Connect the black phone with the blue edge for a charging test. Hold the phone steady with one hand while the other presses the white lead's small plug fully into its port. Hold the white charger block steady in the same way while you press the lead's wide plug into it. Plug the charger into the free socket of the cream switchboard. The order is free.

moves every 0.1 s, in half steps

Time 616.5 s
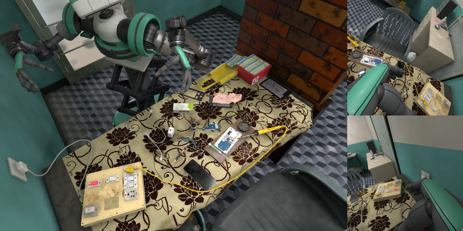C554 R352648411572567481482492402096t515488623i521606624m504606625r487607622l472604602e299678501 L486642390441553439420461545096t515512623i521394624m504394625r487393622l472396602e526679465

hold
R500506500e493498505 L501512498503500499500e474536449
R499524497e481502511 L499524497e463562426
R498544495503500499500e474516512 L496536494e473562446
R497554496e475528510 L496548494e491554487
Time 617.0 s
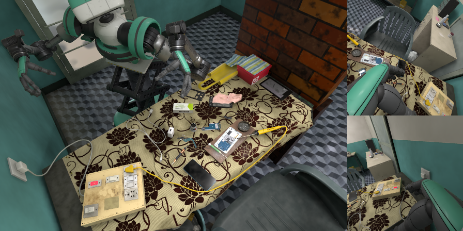C554 R352653410572567482482493402096t515488623i521606624m504606625r487607622l472604602e296679503 L487647389441553440419461544096t515512623i521394624m504394625r487393622l472396602e521688456

R500550500e478532509 L498550499e496550503
R501540503e480532504 L503542504e498546504
R502524505497500501500e482528496 L504526506499500502500e504534493
R502506505e485514495 L502508505497500501500e505518489
R501496503
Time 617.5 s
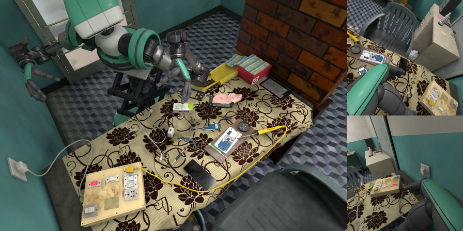C554 R352662410572567481481492402096t515488623i521606624m504606625r487607622l472604602e291686504 L486656390441553439419461545096t515512623i521394624m504394625r487393622l472396602e521698455

hold
hold
L502502501
hold
Li499500500m500507500r500502500
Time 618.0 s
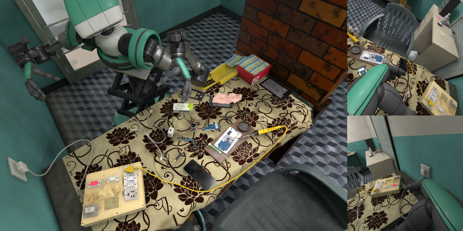C554 R352662411572567481482492402096t515488623i521606624m504606625r487607622l472604602e291685503 L487656390441553439420461545096t515512623i521394624m504394625r487393622l472396602e521698455

R500500500 L500500500i497500500m500533494r500520501l501508504
Li495500500m501555473r501551487l503537506
Li495500500m502550457r502562457l507561486
Lm502527461r502541448l506553460
Lr502514463l505526456
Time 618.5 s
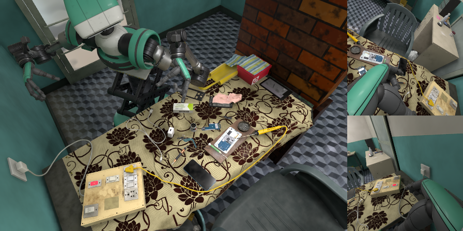C554 R352662411572567481482492402096t515488623i521606624m504606625r487607622l472604602e291685503 L487656390441553439420461545073t515512623i515395624m506455585r489459583l478457589e521698455

Lm501503492r501501487
Lm500500495
Lm500500496r500500498
Ll500500498
Lr500500498
Lr500500498l500500498
hold
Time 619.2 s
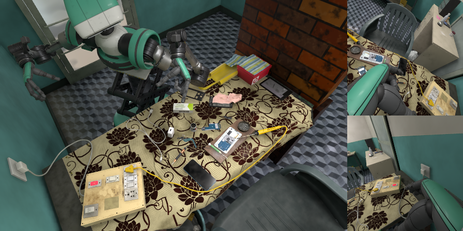C554 R352662411572567481482492402096t515488623i521606624m504606625r487607622l472604602e291685503 L487656390441553439420461545072t515512623i515395624m506457574r490460567l479462561e521698455

hold
Ll500499499
L500500500t500498501i500508502
R509496500501498494500 L502500496499504497500t500493502i500510502
R520490501504498484500 L504502491496510494500i500507502e501502516
R533486501508496475500 L511508483496518489500t500483504i500518502m500500498r500499498l500500498e503502530
R543482499512494468500 L513512478495524484500t500497500i500501500m500499500r500500499l500500499e503502539
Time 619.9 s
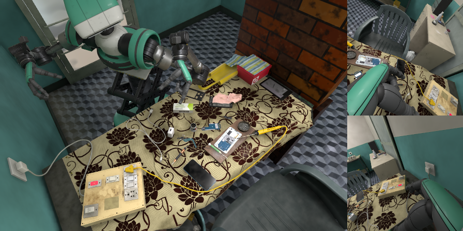C554 R357659411580558485483498401096t515488623i521606624m504606625r487607622l472604602e292687502 L488657387438555444422466553051t515500626i515412627m506456573r490460565l479461559e522698458

R546480498513494464500 L515514474494528481500m500500501e503502539
R543480499514494462500 L516516472493530479500m500500501r500500501l500500501e501504530
R540480500516494463500 L517518471493530479500t500500499
R538478499517494462500 L515518470493530479500t500483502i501518501m500500498r500500499l501500499
R536476500518494464500 L515518470493530479500t500500499i500500499m500500499r499500500l501500500
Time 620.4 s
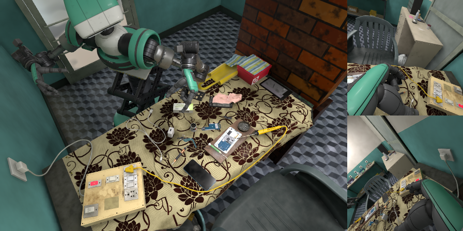C554 R368653411596529496491516402096t515488623i521606624m504606625r487607622l472604602e295691495 L492662380436564458435484574045t515495626i515414627m506456573r490460565l479461559e522699463

R533478501520494465500 L514520471493530479500t500495500i500504500
R533476501520494465500 L514522471493530479500t500507499i500490499m500500501r500500501l500500501
R530478499520494465500 L513522471493528479500t500504499
R528478498521494468500 L513524469491528478500i500495499
R526478497521494468500 L513524469492528476500e497502487
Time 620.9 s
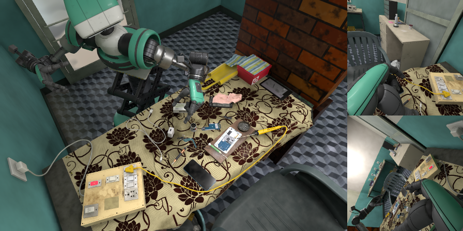C554 R376646411600502503502533406096t515488623i521606624m504606625r487607622l472604602e299696490 L495667374438573469454498589055t515501624i515405626m506456574r490460566l479461560e521699463

R524476496523494467500 L513526469494528477500
R523478498523494467500 L513526469494528477500
R521478497524494470500 L513528469492530476500
R521478495524494470500 L513530469492530476500
R517478493524494470500 L513530469492528476500
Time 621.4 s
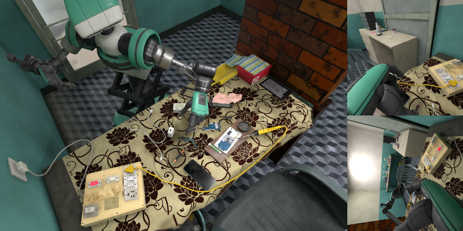C554 R382639410595470505521550416096t515488623i521606624m504606625r487607622l472604602e304699486 L499676365449584481483512598056t515501624i515405625m506456574r490460566l479461560e522698459

R517482493526494471500 L512532468494528477500
R515482492528494471500 L512534468494528477500
R513482491528492471500 L512534468492528476500
R514484489528492471500 L513536469492526476500
R513486488528494471500 L513538469493526474500
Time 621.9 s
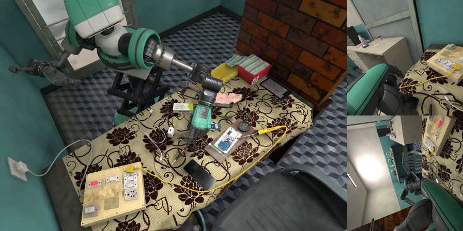C554 R386633407584445500540561432096t515488623i521606624m504606625r487607622l472604602e307701482 L503685357464592486511519598056t515501624i515405625m506456574r490460566l479461560e523695455

R513486488528494471500 L512540468495528475500
R511488487529494474500 L512540468495528475500
R510490485529492474500 L513542466495526475500
R510490485529492474500 L513544466493526474500
R511492483530492475500 L513546466493528474500
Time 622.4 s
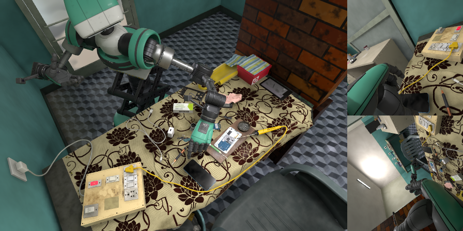C554 R388630403568428488559564451096t515488623i521606624m504606625r487607622l472604602e311703479 L507697348482598488539518590056t515501624i515405625m506456574r490460566l479461560e524690450

R511494483530494475500 L510546467495528475500
R509496482530494475500 L512548468496526473500
R509498482530492475500 L513550466496526473500e505472478
R510500480531492478500 L513552466496526473500e504470475
R510502480531492478500 L512552468497526474500e500472473
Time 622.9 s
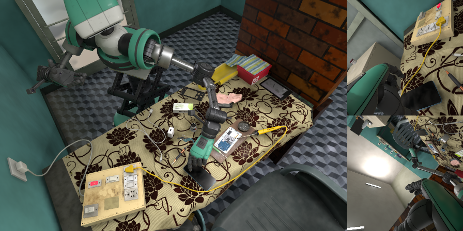C554 R390629398554420473574560471096t515488623i521606624m504606625r487607622l472604602e313704477 L510709340500599487561510579056t515501624i515405625m506456574r490460566l479461560e525684444

R507502481529494479500 L510544471497522479500e498476477
R509504482529494479500 L507536477496518482500e499478479
R507504486524496483500 L505526485497512487500
R505502489517496488500 L503516490497508492500
R503502495 L503508495
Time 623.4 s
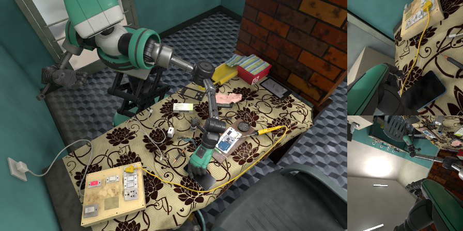C554 R391630393542420456585551488096t515488623i521606624m504606625r487607622l472604602e314703476 L512718334513598484573502568056t515501624i515405625m506456574r490460566l479461560e524679439

hold
R500500500500500500500 L500498500500500500500
hold
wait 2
L501512498
L501526498
